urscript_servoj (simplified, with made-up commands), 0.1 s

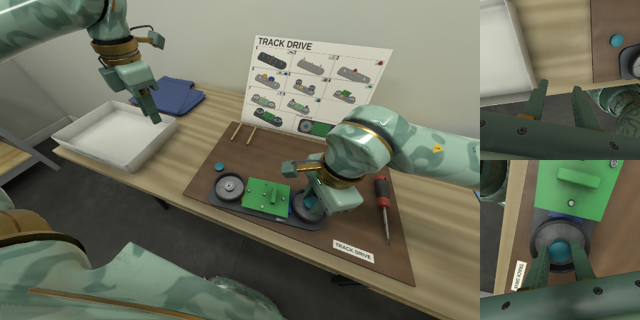R joints 98 28 -86 123 -130 114 115, 387 -73 63, 0 0 -100, 85 53 0, 30. L joints 130 74 -98 119 153 -130 70, 407 351 191, 0 0 -100, -39 -92 0, 35. Torso joints 247. Base. Camera 175 28 426, 59 23 -78, 36 -93 0
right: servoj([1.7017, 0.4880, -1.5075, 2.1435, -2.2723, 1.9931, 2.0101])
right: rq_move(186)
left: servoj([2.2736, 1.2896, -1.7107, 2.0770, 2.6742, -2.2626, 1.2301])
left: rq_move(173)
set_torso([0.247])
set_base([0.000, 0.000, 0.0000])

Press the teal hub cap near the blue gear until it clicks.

right: servoj([1.6843, 0.4875, -1.5211, 2.1385, -2.2854, 1.9801, 2.0143])
right: rq_move(255)
left: servoj([2.2753, 1.2862, -1.7107, 2.0717, 2.6771, -2.2650, 1.2301])
set_torso([0.246])
set_base([0.000, 0.000, -0.0001])
